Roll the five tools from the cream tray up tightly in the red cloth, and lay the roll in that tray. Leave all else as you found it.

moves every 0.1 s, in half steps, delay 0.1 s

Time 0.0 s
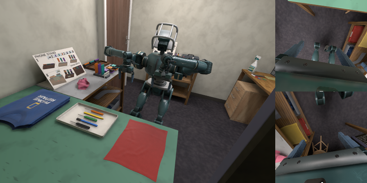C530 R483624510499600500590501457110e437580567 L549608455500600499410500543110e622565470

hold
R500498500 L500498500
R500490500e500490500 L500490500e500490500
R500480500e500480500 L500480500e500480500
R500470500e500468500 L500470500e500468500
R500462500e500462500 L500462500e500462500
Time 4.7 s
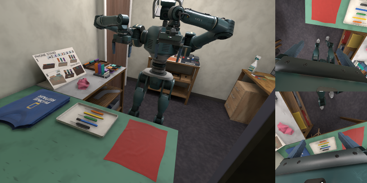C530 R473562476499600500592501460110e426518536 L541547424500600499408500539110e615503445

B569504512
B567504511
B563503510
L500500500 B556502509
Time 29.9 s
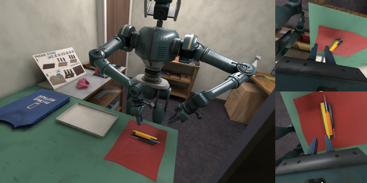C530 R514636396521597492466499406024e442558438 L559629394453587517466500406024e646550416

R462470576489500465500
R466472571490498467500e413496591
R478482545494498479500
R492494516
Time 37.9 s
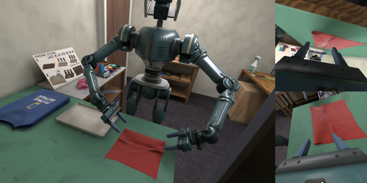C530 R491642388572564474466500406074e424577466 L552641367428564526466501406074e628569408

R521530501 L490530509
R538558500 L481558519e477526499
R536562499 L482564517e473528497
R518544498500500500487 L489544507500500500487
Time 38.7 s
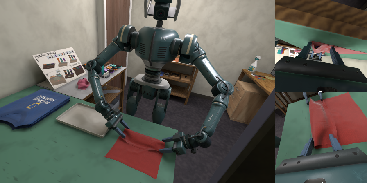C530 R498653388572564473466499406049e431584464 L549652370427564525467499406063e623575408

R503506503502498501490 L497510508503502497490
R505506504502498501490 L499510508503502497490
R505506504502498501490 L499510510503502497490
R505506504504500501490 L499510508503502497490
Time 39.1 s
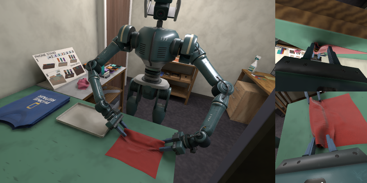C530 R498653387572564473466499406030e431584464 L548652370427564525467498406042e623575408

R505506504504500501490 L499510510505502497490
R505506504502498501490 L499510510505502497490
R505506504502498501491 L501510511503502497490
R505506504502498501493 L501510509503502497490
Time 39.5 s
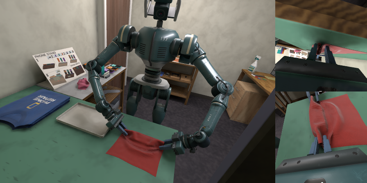C530 R499653387572564473466499406011e432584463 L547652370427564525467499406023e623575408

R503506505 L502510507503500497490
R503506505502500501497 L504510508503500497492
L504510508
L504510508503502497497
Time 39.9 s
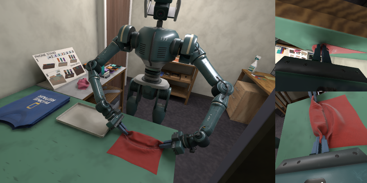C530 R499653387572564473466499406006e432584463 L547652370427564525467499406007e623575408

hold
hold
R501506504502498501507
R501504503518512498505 L503508503516488491500
R499500497547536491505 L501502498540464475505
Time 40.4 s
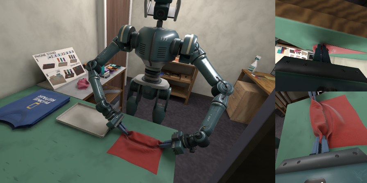C530 R499653387572564473466499406007e432584463 L547652370427564525467499406004e623575408

R498494493568554487500 L499498496558444465500
R497492491574564487500e493454464 L501496492564436460500
R495492490572566486500 L501494490565432465500
R494494487568566481500 L498494487565432469500
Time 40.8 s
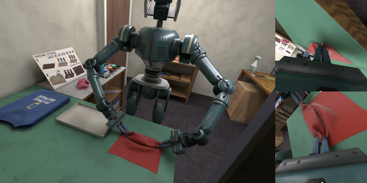C530 R499652386568569476438537430006e431579458 L546651369432569524503536407004e622571405

R492496485566568478500 L497496484565432475500
R493496483565568477500 L496496482565432475500
R493496483565568477500 L495496484565432475500
R494498485565568475500 L493496483565432475500
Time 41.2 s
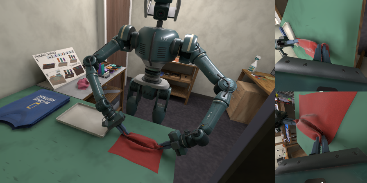C530 R497650383567571476426566490006e431574454 L546650366433571524551567446004e620568402

R492498485565568475500 L495500484565432475500
R492500485567566476500 L495498484565432475500e480486485
R493500489553552482500 L497500489551446481500e485486489
R495500496526528492505 L501500492525472489500
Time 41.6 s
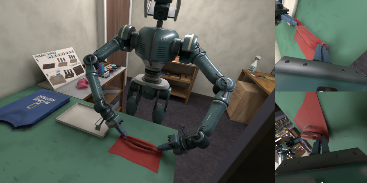C530 R496650379567570476450567555005e433571450 L545649363433570525574567510004e616566399

hold
hold
hold
hold
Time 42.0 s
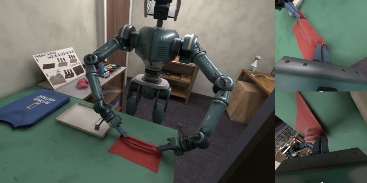C530 R496650379567570476460562568004e433570449 L544649362433570524574561527004e615565398

hold
R493502496527526490500 L502500494526472492500
R491500490551552479500 L500498487552446484500
R489498488564564473500 L501498484566434480500
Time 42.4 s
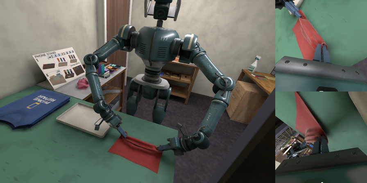C530 R496649379567570476466558574004e434570449 L544649362433570524573558536004e614565398

R487500489566566474500 L503498484568434479500
R485500489566566472500 L505498485568434479500
R484502490566566472500 L506500483568434479500
R484502492568564472500 L508500484571436477500
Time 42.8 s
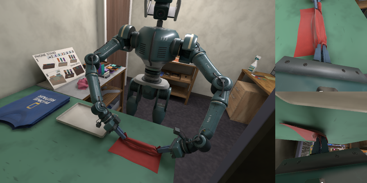C530 R495649376570567475516519597004e436569447 L543648359430567525549519585004e610565396

R486500491568562472500 L507500485571436477500
R486500491570562473500 L506500487572436475500
R487502494570562475500 L504502487570438475500
R489502494571562477500 L504502487570438473500
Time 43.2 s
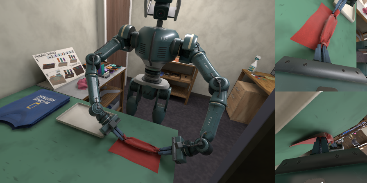C530 R493648374573564474556467576004e437568445 L543648356428564526505467594004e607565395

R490502492572562475500 L501500490570438473500
R492502493572562475500 L501500490568438472500
R494502494566558478500 L501500492565444475500
R495500496542536487500 L502500494541464484500
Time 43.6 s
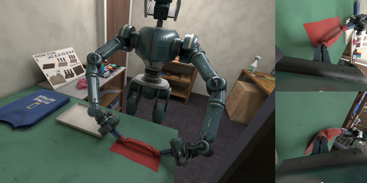C530 R492649372572564474569430520004e440566443 L543648354428564526459430559004e603565394

R498500499516514495500 L503500497517486493500
L503500499
hold
hold
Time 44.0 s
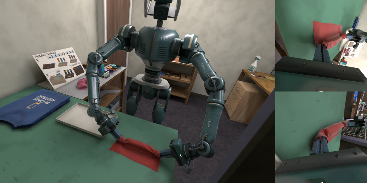C530 R492649371572564474565425494004e441565442 L543648353428564526446424537004e601565394

hold
hold
hold
hold
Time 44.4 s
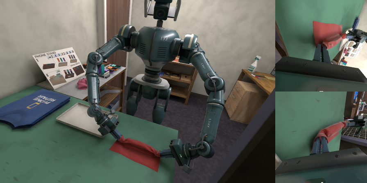C530 R492649371572564474565425494004e441565442 L543648353428564526446424537004e601565394

hold
hold
hold
hold
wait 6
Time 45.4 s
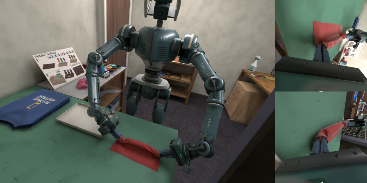C530 R492649371572564474566425494004e441565442 L543648353428564526446424537004e601565394

hold
hold
hold
hold
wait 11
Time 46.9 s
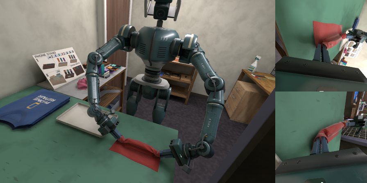C530 R492649371572564474566425494004e441565442 L543648353428564526446424537004e601565394

hold
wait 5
R498500499500500500510 L502500501498500499510
R498500499500500500508 L502500501498500499508
hold
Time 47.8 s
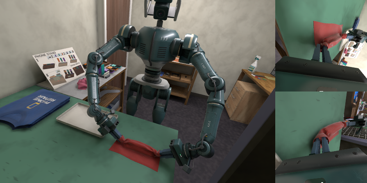C530 R491649371572564474565425494012e441565442 L543648353428564526446425537012e602565394

R501500503
hold
hold
R495494503 L504494499
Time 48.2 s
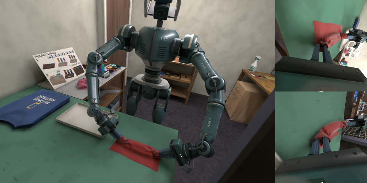C530 R491649371572564474565425494012e440565442 L543648353428565526446425538012e602565394

R485484506 L514484496
R478474509 L524476491
R474472508 L526472492
R478476508483484507500 L522476492485514506500
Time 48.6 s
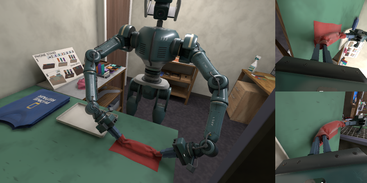C530 R488645373572564474565425494012e437562443 L546644352428565526446425538012e604562394

R485484506454458516500 L514484496456540517500
R492490506433440524540 L509490499432560526540e512494502
R494492504424434525540 L509492499425566528540
R495492503423434527540 L507494498423568527540
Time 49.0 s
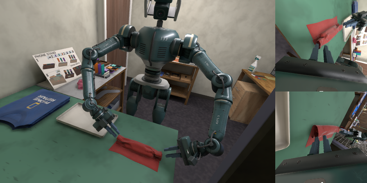C530 R485642374572565474569439540018e432560445 L549641351428564526472439574022e608560394

R497496501423434527540 L504498501423568527540
R500498500423434527536 L500500500425566528533
R500500500423432527500 L500500500425566528500
R500500500423434527500 L500500500423568529500
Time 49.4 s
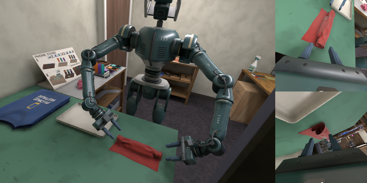C530 R485641374572564474543488589054e430563449 L550640351428564526523487596058e610561395

R500500500425434528500 L499500502423568529500
R502500501423434527500 L500500500425566528500
R500498500423434527500 L502500501425566528500
R499500502423434527500 L502500501423566527500
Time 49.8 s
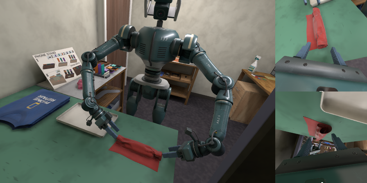C530 R485641374572564474494543590068e430567451 L550640352428564526562542566069e611564396

R500498500423434527500 L499500502423568527500
R502500501423434527500e500510506 L500500500425568528500
R500500500423434529500 L500500500425566530500
R500500500423434529500 L500500500425566530500e503504503
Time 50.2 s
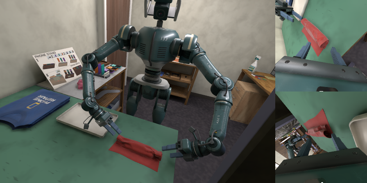C530 R485641375572564474449575542068e430570453 L550640352428564526567575500069e612566397

R500500500425434528500 L500498500423566527500
R500500500425434528500 L500500500423568527500
R500500500423434527500 L501500503425568528500
R500498500423434527500 L499500502425568530500
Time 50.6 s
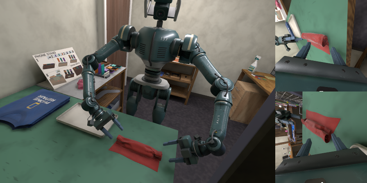C530 R485641375572564474431566471068e430573455 L550640352428564526535566433069e613567398

R499500502423434527500 L500500500425566530500
R500500500423434529500 L500502500425566528500
R500502500423434529500 L499500502423566527500
R500498500440448522500 L499500502440552522500
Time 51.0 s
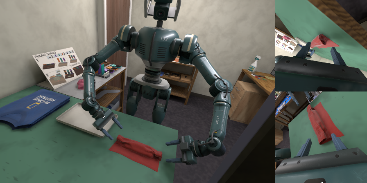C530 R485641375572564474450521416068e430576457 L550640352428564526484522404069e613569399

R501500503471472511500 L502500501469528511500
hold
hold
hold
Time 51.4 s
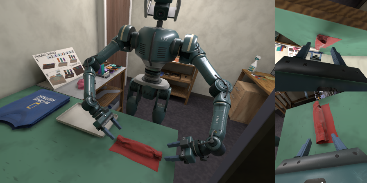C530 R485641375572565475467500406068e431578457 L550640352428565526466500406069e614570400

R521526494 L476526509
R539552490 L454552516
R539558492 L459558516
R518542496500500500487 L479542506500498500487
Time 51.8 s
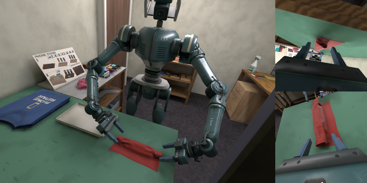C530 R490648374572564475467501406068e435580455 L544647354428564527466501406069e610573400

R507522498 L492522504
R503508499500500500476 L495508503500500500475
R503500499
R503500499500502500490 L496500501500500500480
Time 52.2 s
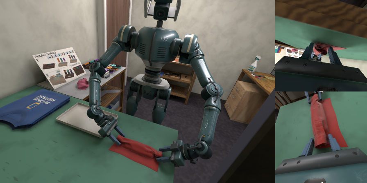C530 R492652373572564475467501406044e441583454 L543651355428564526466501406045e605577400

R503500499500502500490
R503500499500500500490 L497500501500500500490
R504500499500500500490 L497500501500500500490
R503500499500500500490 L497500501500500500490
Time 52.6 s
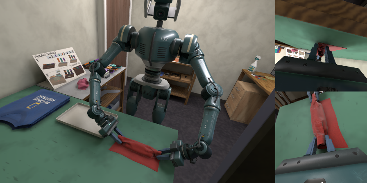C530 R492652373572564474466500406024e441583454 L542651355428564526466501406020e605577400

R503500499500500500490 L497500501500500500490
R503500499500500500491 L497500501500500500493
R503500499500500500494
R500500500 L500500500500500500497
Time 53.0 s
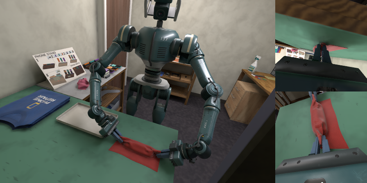C530 R493652373572564474466501406006e441583453 L541651355428564526466501406007e605577400

hold
hold
R500500500500500500497
hold
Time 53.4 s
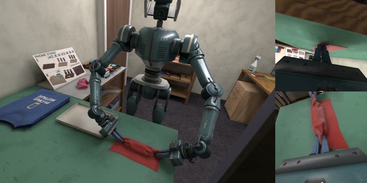C530 R493652373572564474466500406005e441583453 L541651355428564526466501406005e605577400

L500502500500500500508
R498500499511508499500 L501500498508492494505
R497496495536532493500 L498496493532468481505
R495492490559552488505 L499492489553448469500
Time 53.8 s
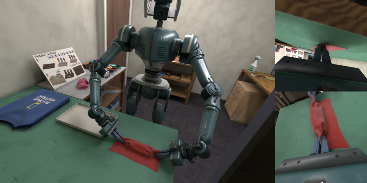C530 R493652373571565475462506408005e441583453 L541651355428565526471506404006e605577400

R495490490570562487500 L497490489562438466500e499470485
R495490490570564486500 L498490487562434466500
R495492490567566482500 L498492487563434470500
R493494489565566477500 L497494489563434475500
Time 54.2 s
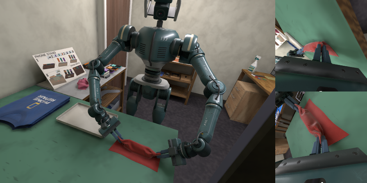C530 R492650371567571476430548446005e440578450 L541649352433570524520548414006e605571398

R493494489565566477500 L497496489563434477500
R492490491565566477500e501480485 L497490489563434477500
R492478491565566477500e491470489 L495476490565432477500
R484468497562564479500 L491466495563434477500
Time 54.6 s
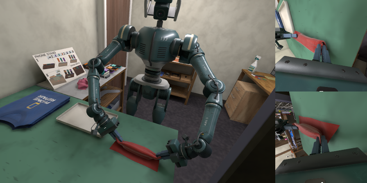C530 R490648369567571477429570509005e441575447 L540647350433570524560570462005e603570396

R472460508555558481500 L479460506556442479500
R458458520550554483500 L465460518551446479500
R440462528549552485500 L448460529547448478500
R425464536551552487500 L435462535546446477500
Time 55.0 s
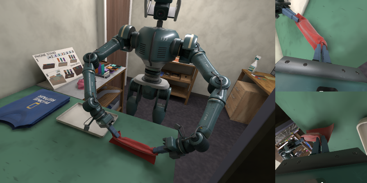C530 R485640370566571476454564561005e434568448 L534639352433571524574564519006e605563394

R412464542551552487500 L425464542546446477500
R402470547550552489500 L416470548546446475500
R392484552550552489500 L406482553544446475500e444454477
R385496554542544493500 L399494555537454479500e429462480
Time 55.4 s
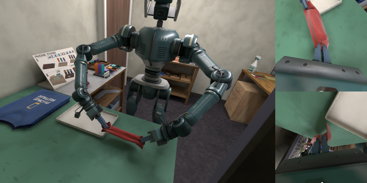C530 R468633379564573477488539591005e421558455 L517632362436573522566539564005e603554391

R382502557526524498500 L396500558520472485500
R382502557511508504500 L394500559505490491500
R379500559504500508500 L394500559498498493500
R380500557501498509500 L394502559498498493500
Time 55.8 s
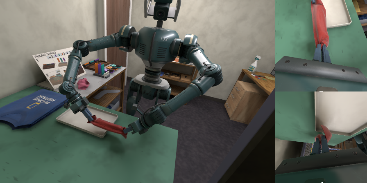C530 R445633390562576479503524597005e413555466 L494632374438576521556524579005e587548388

R385502554501498509500 L399502557498498493500
R392504552 L406502553496500492500
R399506548502500507500e490494524 L415504547496500494500
R409508543501500509500 L423506542497500495500
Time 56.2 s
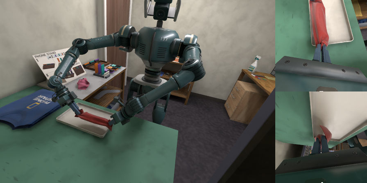C530 R423633401560578481501523597005e408553474 L473632385441579519557523579005e566546390

R422510537 L435510535
R437512531501498504500 L451510528499500497500
R453510522 L468510521
R468508514 L484508511
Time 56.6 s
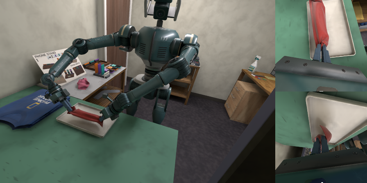C530 R410635408558579482500523597005e408554477 L459634392442579519557522579005e552547396

L494504504
hold
hold
hold
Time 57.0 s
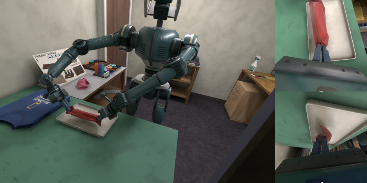C530 R408635409558579482500523597005e408555476 L457634393442579519556522579005e549548397

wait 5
R494514506 L508516503499500497500
R496528513 L510530508
R500536525501500504500 L514538522499500496500
R502536537500502506500 L516536533497502495500
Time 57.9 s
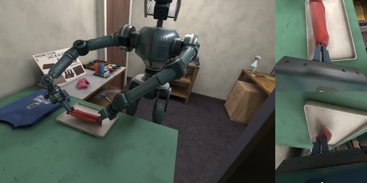C530 R408638410558579482500523597005e408556476 L458637394442580518556522580005e549550398

R504534544502502507500 L518534540497502495500
R504532544502500507500 L518532540497500495500
R502526539 L518528534497500495500
R502522532500500506500 L514524526497502495500
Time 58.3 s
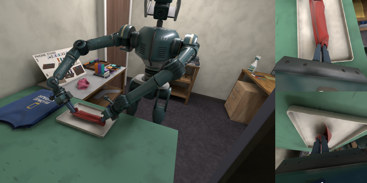C530 R411645417556581482500522598005e407557482 L460644402444581518557522580005e547551399

R497520522 L511520518
R494518513 L509518510499502496500
R492512504501500504500 L506512502
R492506504
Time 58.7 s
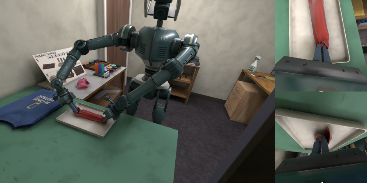C530 R412649421555582482499522598005e406558485 L461648406445582517557522579005e546551400

hold
hold
R492504504501500503510 L506502500499500497510
R492504504501500503508 L506502500499500497507
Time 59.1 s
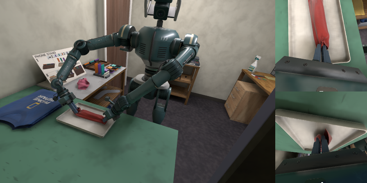C530 R412649421554582482499522598005e406558485 L461649406446582517557521579005e545552400

hold
hold
R500500500500500500497
hold
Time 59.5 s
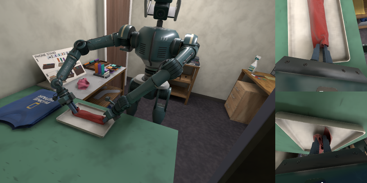C530 R411650422554583483499521598013e406558485 L462649406446583517557521579012e545551400

R497498501 L502498501
R491484503 L509484497
R479466506499500502540 L519468494500500500538
R474452508 L526452492
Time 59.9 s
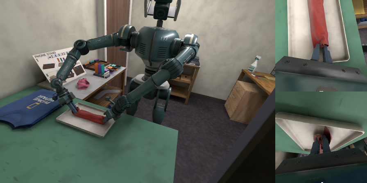C530 R410648422554583483499521598010e406557486 L463648405447583517558521579012e546549400

R476442509 L526442492
R477426507 L524426491
R477412507 L522414492
R477404507 L522406492
